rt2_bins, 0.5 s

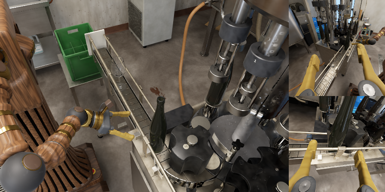R 418 -388 206, 84 -25 -47, -29 -96 0, 100. L 380 175 517, 48 -84 -25, -81 -53 23, 100. Camera 247 -857 943, 30 59 -75, 90 -44 1

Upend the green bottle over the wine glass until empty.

0 180 111 99 128 128 128 0 128 128 128 128 128 128 0
